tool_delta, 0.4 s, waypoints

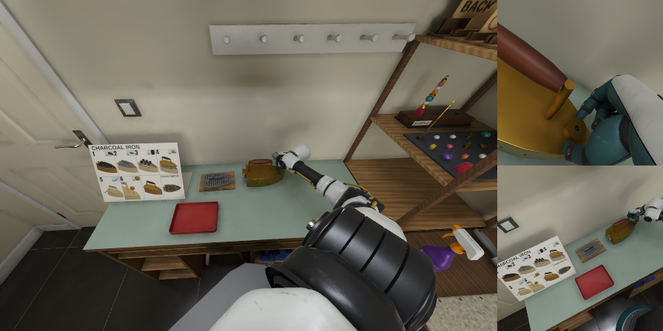R 163 671 632, -13 99 -3, -17 0 99, 18, tips 16 24 124, 15 70 125, 7 44 70, -10 41 60, -22 40 55. Base. Camera 761, 0 72 70, 100 0 0

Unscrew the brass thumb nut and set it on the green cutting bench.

R501500499488506578501t500500500i500501500m499499505r500499505l501499504 B500500500
